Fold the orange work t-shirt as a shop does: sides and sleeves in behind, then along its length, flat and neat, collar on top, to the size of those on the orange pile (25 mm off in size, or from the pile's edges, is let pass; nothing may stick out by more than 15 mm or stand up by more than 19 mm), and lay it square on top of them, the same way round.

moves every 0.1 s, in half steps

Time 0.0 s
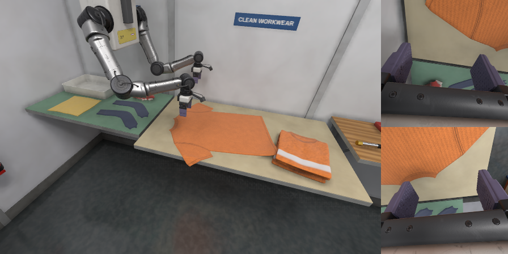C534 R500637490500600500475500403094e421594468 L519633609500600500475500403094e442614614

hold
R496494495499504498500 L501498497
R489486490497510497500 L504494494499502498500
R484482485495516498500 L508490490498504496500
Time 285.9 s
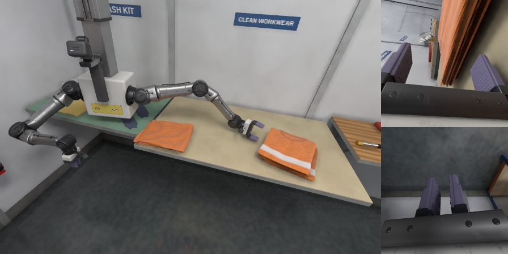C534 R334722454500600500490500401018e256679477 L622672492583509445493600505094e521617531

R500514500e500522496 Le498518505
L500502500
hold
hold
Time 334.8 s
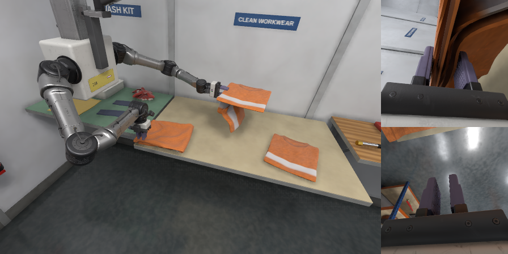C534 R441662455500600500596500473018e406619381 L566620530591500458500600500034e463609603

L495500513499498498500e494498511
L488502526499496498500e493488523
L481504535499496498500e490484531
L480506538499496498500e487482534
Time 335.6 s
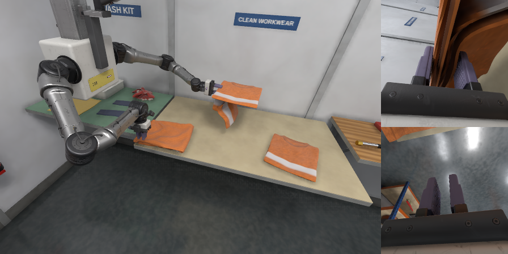C534 R441662455500600500596500473018e406619381 L558623546594501465499600500034e458602615

L472512555499492498500
L470512554499492498500
L464518547499494498500
L456526538499496498500
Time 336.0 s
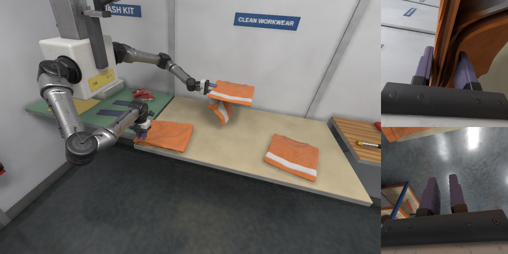C534 R442662455500600500596500473018e406619381 L550627557595501470499600500034e451602624

L448534530499496498500
L444536528
L444538526500498500500
L444540526
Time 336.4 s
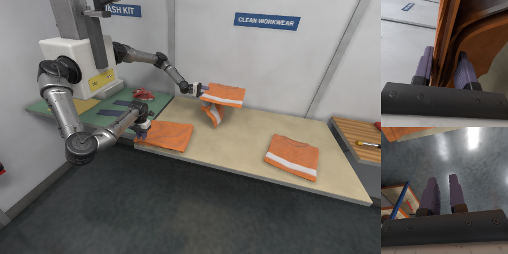C534 R441662455500600500596500473018e406619381 L538636563596502472498600500034e443603630

L442540527500498500500
L440540528502496499500
L440542528
L441542525500498500500
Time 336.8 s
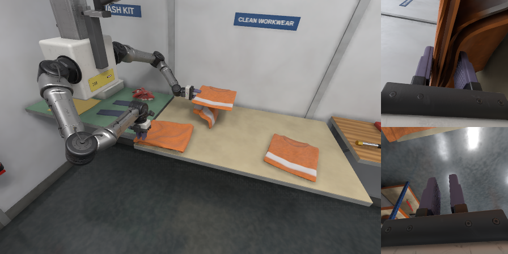C534 R441662455500600500596500473018e406619381 L524645569597502474498600501034e436603635

L440540523
L439538521
L438540519501500502500
L439538517
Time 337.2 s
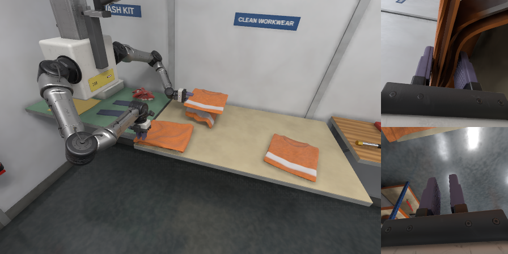C534 R441662455500600500596500473018e406619381 L510654573597504475496600501034e430603639

L441536516501500502500
L443534515
L443534515501500502500
L445532514
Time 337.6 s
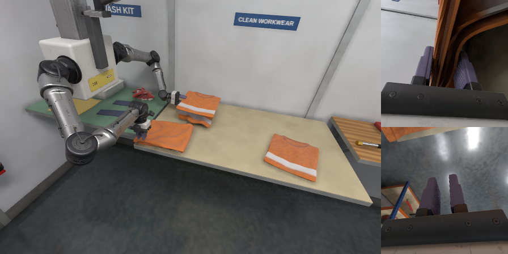C534 R441662455500600500596500473018e406619381 L497662576597506475494600502034e426603641

L449530514501500502500
L453528513
L455526512501500502500
L457526511500500504500
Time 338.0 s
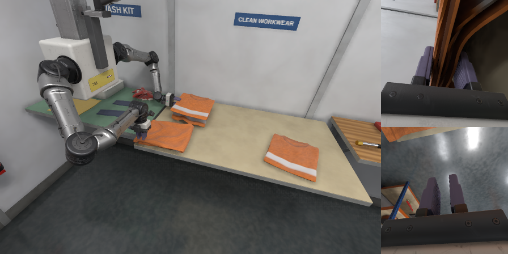C534 R442662455500600500596500473018e406619381 L487668579596508475492600502034e423604643

L459524512501500506500
L463522510503500505500
L467520509502500504500
L473516508502500504500
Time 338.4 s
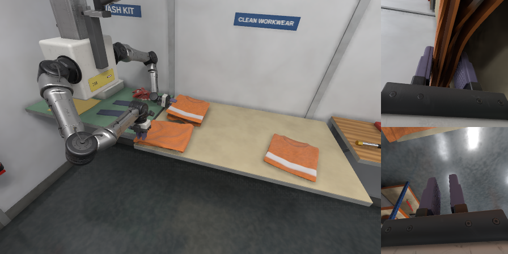C534 R442662455500600500596500473018e406619381 L479673581596513475487599503034e421604644

L485508505
L496502502500500500500
hold
hold
L500498500
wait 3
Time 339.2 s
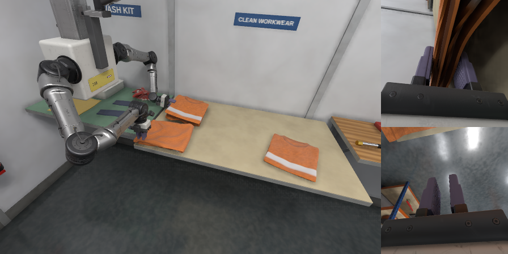C534 R442662455500600500596500473018e406619381 L477674582596515475486599504034e420604644

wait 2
L500500500499500498540
L500500500499500498540
L500498500499500498540
L500498500500500500540
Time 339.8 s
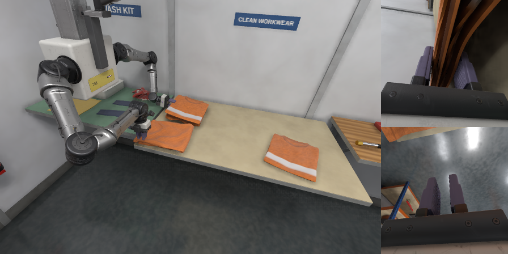C534 R442662455500600500596500473018e406619381 L477674582596514475486599503040e420604644

L500498500500500500540
L502500499499500498540
L502500499499500498540
L500500500500500500532
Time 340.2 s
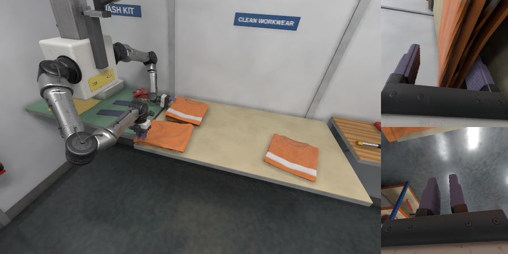C534 R442662455500600500596500473018e406619381 L478674582596514475486599503076e420604644

hold
hold
hold
hold
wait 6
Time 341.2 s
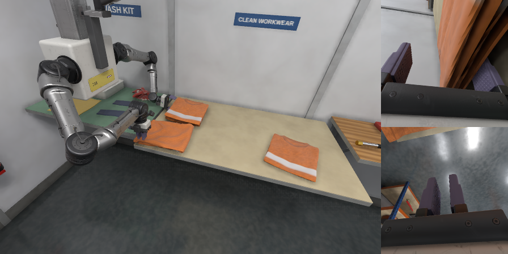C534 R442662455500600500596500473018e406619381 L477674582596514475486599503094e420604644

Le488506503
Le480510505
Le478510506
Le478508506
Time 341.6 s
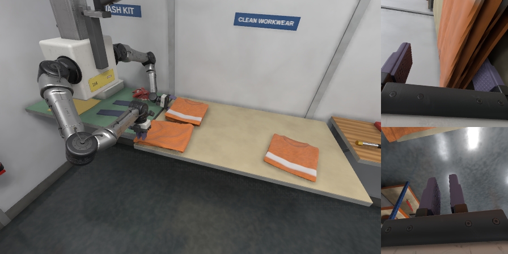C534 R442662455500600500596500473018e406619381 L477674582596514475486599503094e417606645

Le478510504
Le478510504
Le478510504
Le475512503
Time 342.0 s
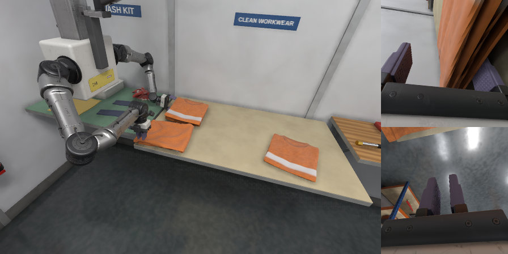C534 R442662455500600500596500473018e406619381 L477674582596514475486599503094e412608645

Le473512504
Le472514502
Le471516500
Le470516501
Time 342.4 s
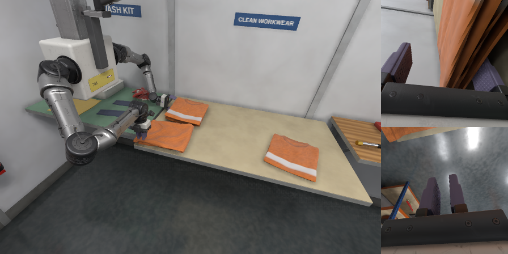C534 R442662455500600500596500473018e406619381 L477674582596514475486599503094e406611646

L500500500e467518500
Le463520497
Le461522496
L502500499502500504500
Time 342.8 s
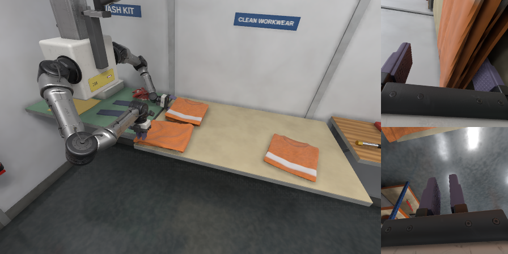C534 R441662455500600500596500473018e406619381 L477674582596515475486599504094e398615645

L504502498503500512500
L508502498503500516500
L508504498505500520500
L505506497507500519500
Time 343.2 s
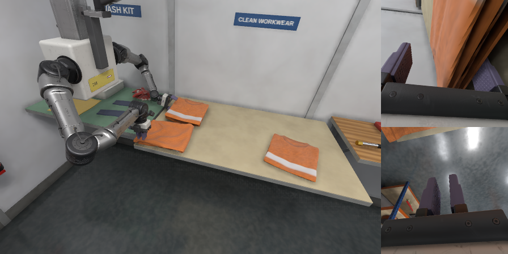C534 R442662455500600500596500473018e406619381 L479675581593528476473596507094e400612647

L504504498505500515500
L492504502503500516500
L478504506504500518500
L467502511506500517500
